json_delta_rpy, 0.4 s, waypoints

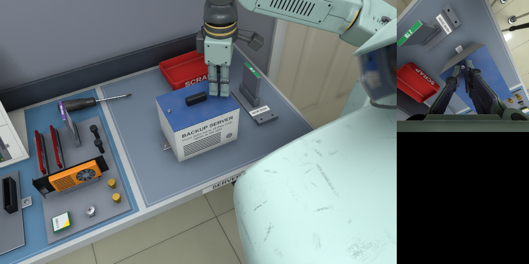R 579 -3 133, 0 0 -100, -82 58 0, 7. Camera 104 249 611, 60 -24 -77, -42 -91 -4

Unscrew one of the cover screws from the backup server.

{"arm": {"position": {"x": -6.8, "y": -0.2, "z": -0.9}, "rotation": {"roll": 0.0, "pitch": -0.1, "yaw": 57.7}, "grip": 0.00}}
